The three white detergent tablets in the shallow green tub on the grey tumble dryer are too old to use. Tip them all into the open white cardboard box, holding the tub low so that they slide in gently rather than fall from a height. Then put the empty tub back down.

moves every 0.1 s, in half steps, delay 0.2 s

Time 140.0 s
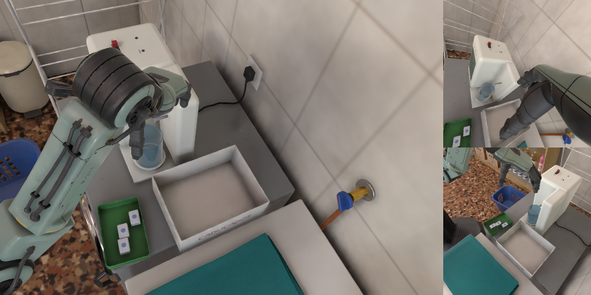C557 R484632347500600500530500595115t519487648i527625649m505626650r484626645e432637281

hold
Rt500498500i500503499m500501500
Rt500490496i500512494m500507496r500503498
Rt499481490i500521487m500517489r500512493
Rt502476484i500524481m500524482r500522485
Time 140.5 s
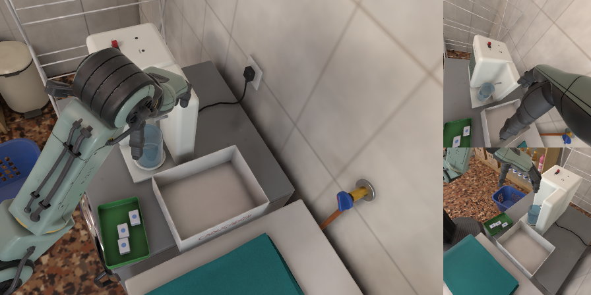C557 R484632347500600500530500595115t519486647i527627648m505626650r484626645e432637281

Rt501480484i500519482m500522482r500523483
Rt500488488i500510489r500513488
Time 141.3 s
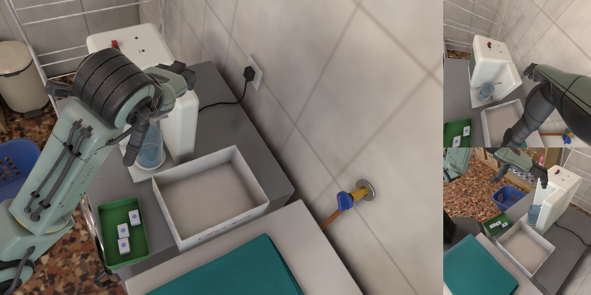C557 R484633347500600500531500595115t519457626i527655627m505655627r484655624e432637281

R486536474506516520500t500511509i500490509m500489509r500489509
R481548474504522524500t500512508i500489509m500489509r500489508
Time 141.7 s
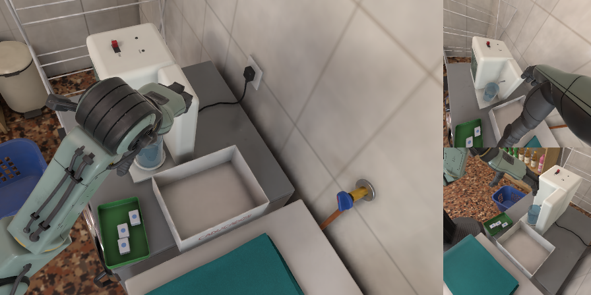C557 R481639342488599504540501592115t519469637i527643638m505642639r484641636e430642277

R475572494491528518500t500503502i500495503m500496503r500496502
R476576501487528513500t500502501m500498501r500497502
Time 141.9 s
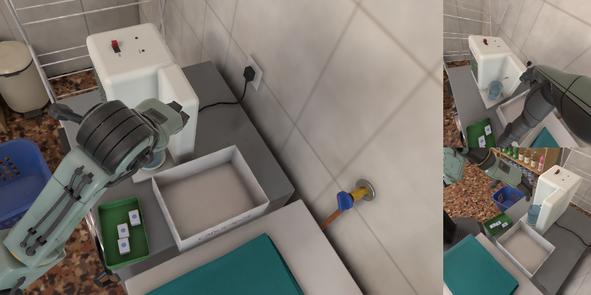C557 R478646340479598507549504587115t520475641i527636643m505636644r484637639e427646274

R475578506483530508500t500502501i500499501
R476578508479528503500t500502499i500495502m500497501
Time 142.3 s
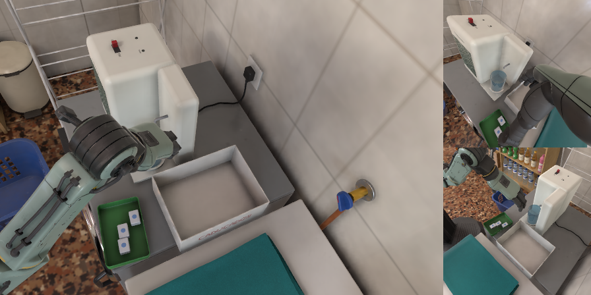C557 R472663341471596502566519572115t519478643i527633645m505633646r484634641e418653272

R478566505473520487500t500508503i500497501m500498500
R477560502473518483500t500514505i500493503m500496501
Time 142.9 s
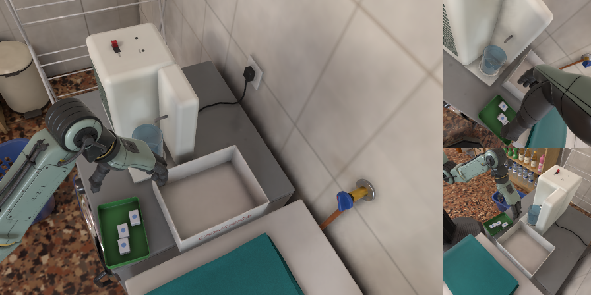C557 R466683341480596481583527548115t519490646i527625648m505629647r484634641e404658276

R480538494477510473500
R480536494478508472500
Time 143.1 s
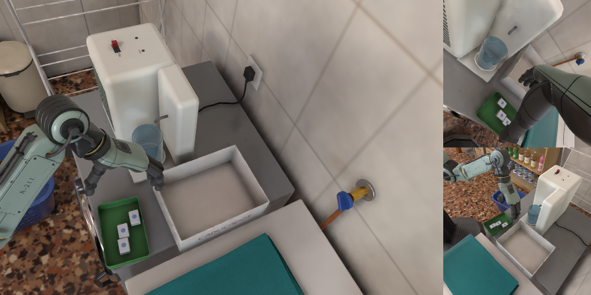C557 R464689340489595470589522540115t519481644i527631645m505632646r484634641e399660277

R481538497479504470500
R481544497482502472500
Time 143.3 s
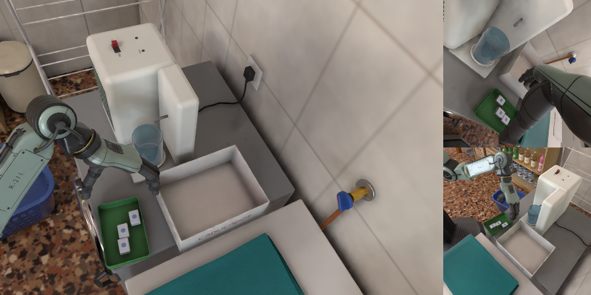C557 R462693339498593462593516534115t519480644i527632645m505632646r484634641e395661277

R483552496485500476500
R489548498489500484500
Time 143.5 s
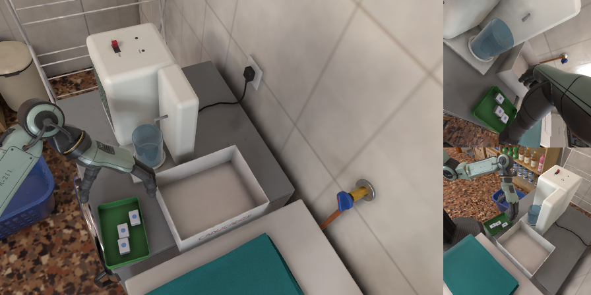C557 R460698338508589455594508532115t519480644i527632645m505632646r484634641e391662277

R495536497
R498520499501498498500
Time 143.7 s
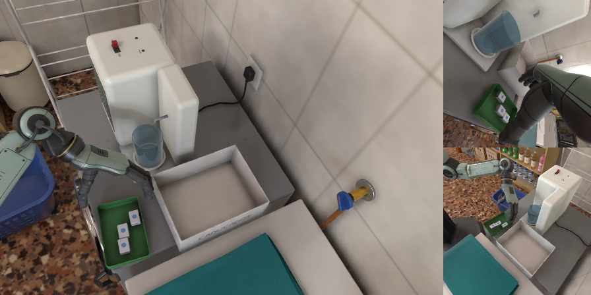C557 R459704338515585450595502531115t519480644i527632645m505632646r484634641e387663276

hold
R498502499500500500500
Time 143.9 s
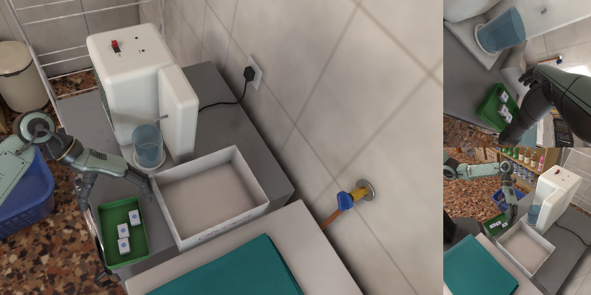C557 R459707337516585449595501531115t519480644i527632645m505632646r484634641e386664276

hold
hold
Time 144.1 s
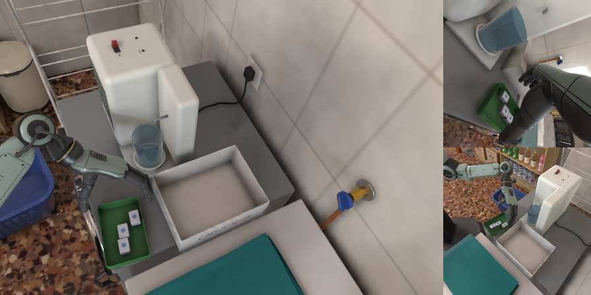C557 R459707338517585450595500532115t519480644i527632645m505632646r484634641e386664275

R500510500
R500524500
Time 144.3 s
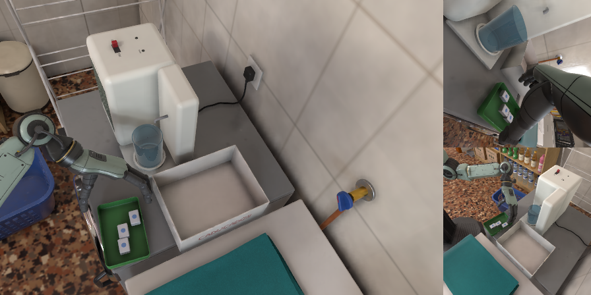C557 R458707337517585449595500532115t519480644i527632645m505632646r484634641e386664275

R499540502
R499552502
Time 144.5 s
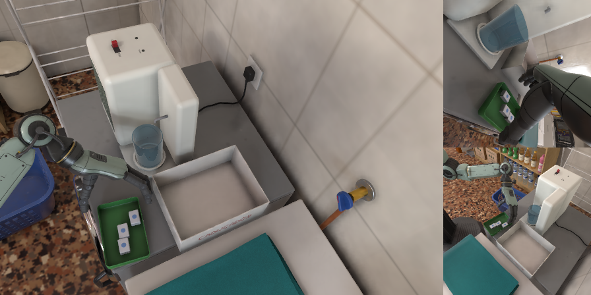C557 R458708338517585449595500532115t519480644i527632645m505632646r484634641e386664275

R499552502
R500542500
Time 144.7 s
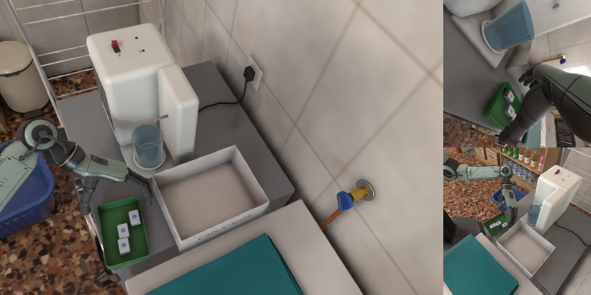C557 R458714338516585449595500531115t519480644i527632645m505632646r484634641e386664275

R500530500503500499500
R500518500
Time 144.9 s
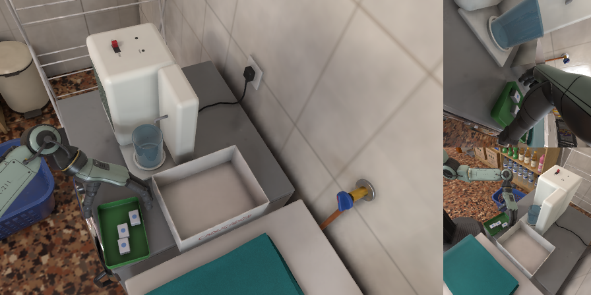C557 R458720338516584449595501531115t519480644i527632645m505632646r484634641e386664275

R498508499
hold
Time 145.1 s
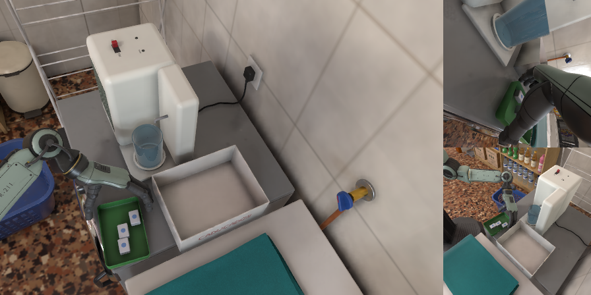C557 R458723338517585450595500531115t519480644i527632645m505632646r484634641e386664275

R500500500
hold
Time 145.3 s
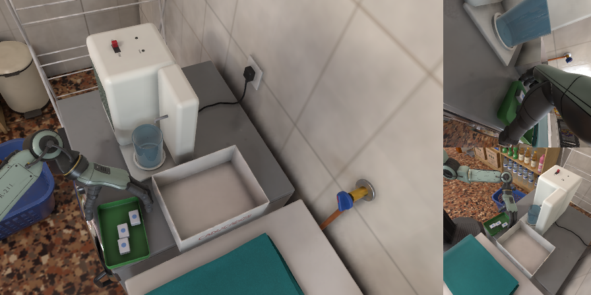C557 R458723338517585450595500531115t519480644i527632645m505632646r484634641e386664275

Rt500501500i500501500
Rt500504502i500497502m500497502r500496502
Rt500507504i500493504m500493504r500493504
Rt500510505i500490505m500490504r500490504
Rt500511503i500490503m500489502r500489502
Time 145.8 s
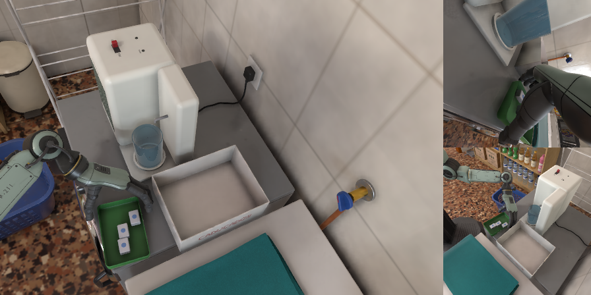C557 R458723338517585450595500531115t519481644i527632645m505632646r484633642e386664275

Rt500511501i500489501m500490500r500489500
Rt500498500i500501500m500495500r500495500
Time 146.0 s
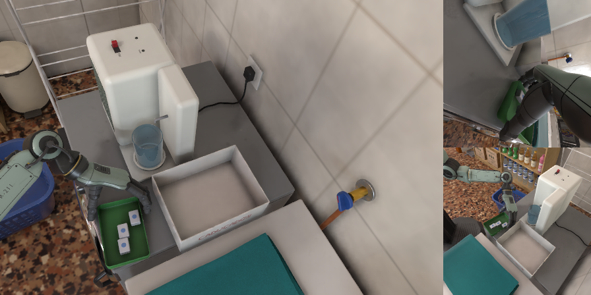C557 R458723338517585450595500531115t519486647i527627648m505626649r484627645e386664275

Rt500496499i500501500m500501500r500498500
Rt500507502i500495502m500498501
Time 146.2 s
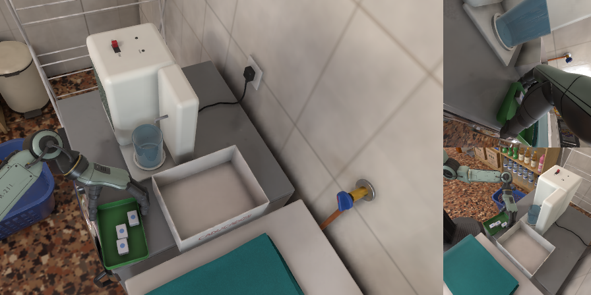C557 R458723338517585450595500531112t519489648i527622650m505619650r484619645e386664275

Rt500520504i500487504m500495501r500499500
Rt501528504i500484504m500492500
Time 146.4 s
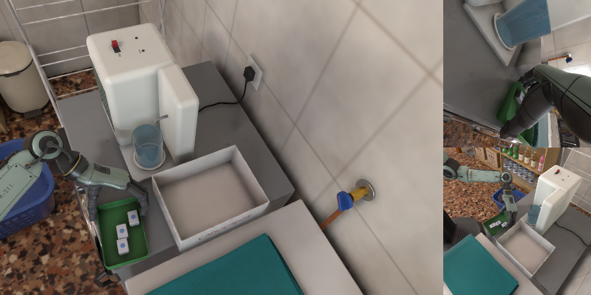C557 R458723338517585450595500531115t519487647i527624649m505618650r484617645e386664275

Ri500484504
Rt501530505i500480502m500489499r500497500
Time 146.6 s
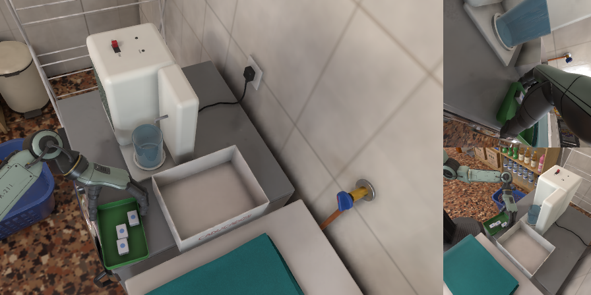C557 R458723338517585450595500531110t519490648i527621650m505617650r484617645e386664275

Rr500495500
hold
Ri499487502m500489500
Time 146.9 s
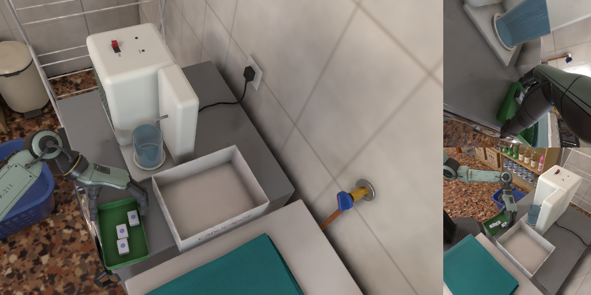C557 R458723338517585450595500531109t519490648i527620651m505616650r484616645e386664275

R501496498
R501488498
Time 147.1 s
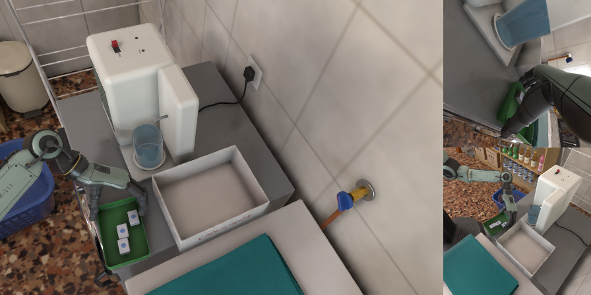C557 R458723338516585450595500531108t518490648i527616650m505617650r484612645e386664275

R501472498
R500454500i500484502m500487500
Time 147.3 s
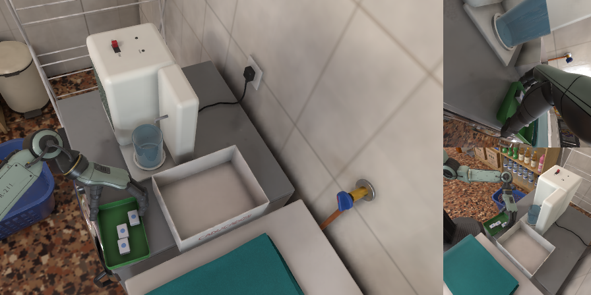C557 R458723338516585450595500531108t519491649i527618650m505617650r484612645e386664275

R499448497498502499500
R499450497
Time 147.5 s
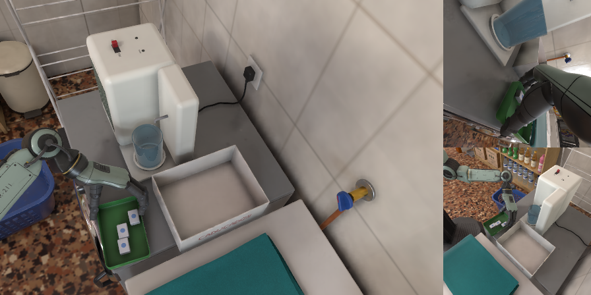C557 R458720338516585450595500531108t520491649i526618650m505617650r484612645e386664275

R501462498
R503476499
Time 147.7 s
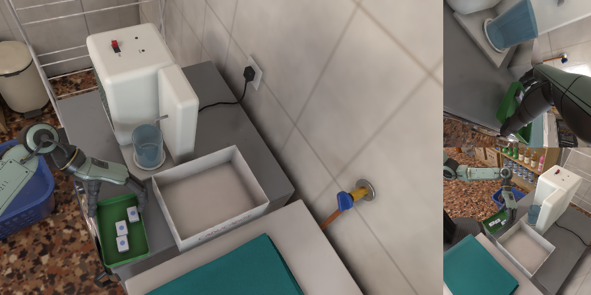C557 R458716337516585450595500531107t520491649i527618650m505617650r484612645e386664275

R501488498
R500494500
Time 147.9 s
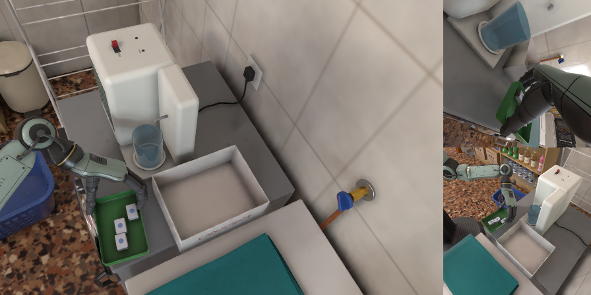C557 R458710337516585450595500531107t520491649i527618650m505617650r484612645e386664275

hold
hold
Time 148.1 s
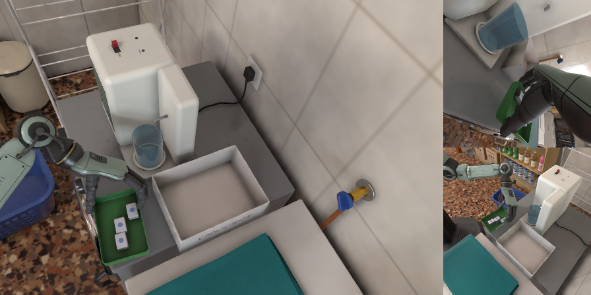C557 R459708337516585450595500531107t520491649i527618650m505617650r484612645e386664275

R504484498500502500500
R512466496502506501500
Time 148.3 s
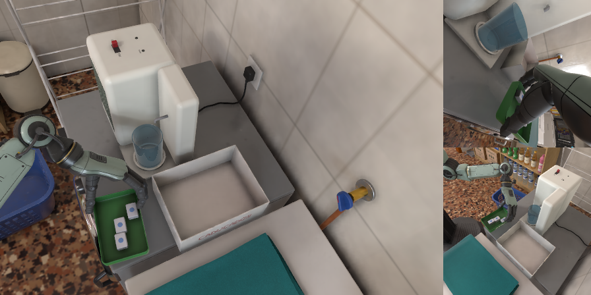C557 R459708337516585450595500531107t520491649i527618650m505617650r484612645e386664275

R532448499504510505500t499529504
R553434506507510507500
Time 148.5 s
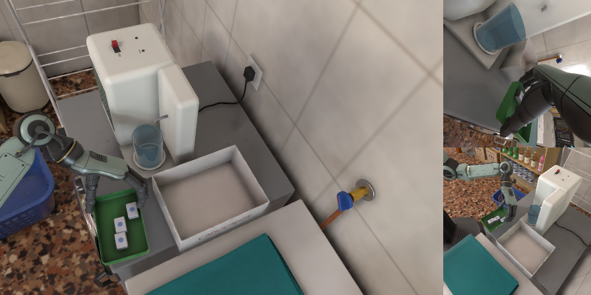C557 R459707337516585450595500530107t520491649i527618650m505617650r484612645e386664275

R571432512510508506500
R578438519510506506500
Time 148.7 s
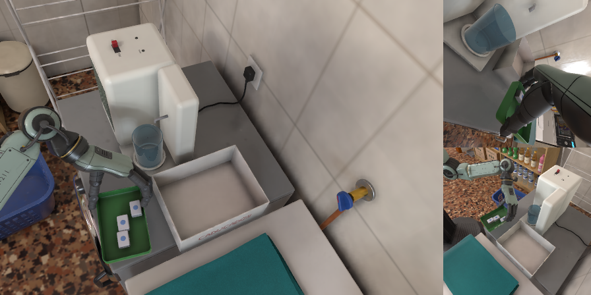C557 R462702336513586451596501527107t520491649i527618650m505617650r484612645e389663277

R581440525510500504500
R581440530509492501500
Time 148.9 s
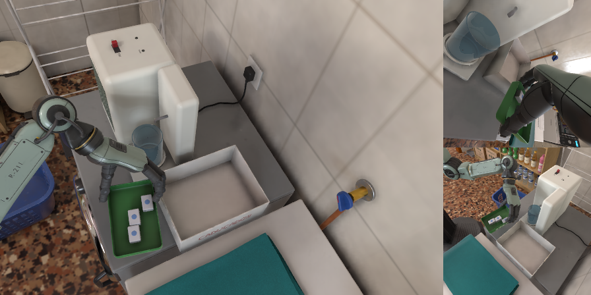C557 R469694338509588454597503524107t520491649i527618650m505617650r484612645e394660281

R578444531511486502500
R573448530517484504500
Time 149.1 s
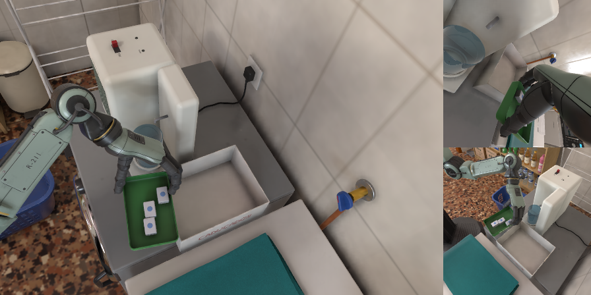C557 R481686342507590458597504524107t520491649i527618650m505617650r484612645e401655285

R563462524525486506500
R552474514530486509500
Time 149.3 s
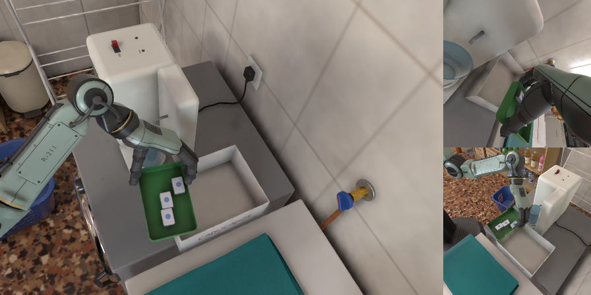C557 R489680346508592462595504530107t520491649i527618650m505617650r484612645e407650288

R541484507533488512500t498528504i501485502
R533488504535492513500
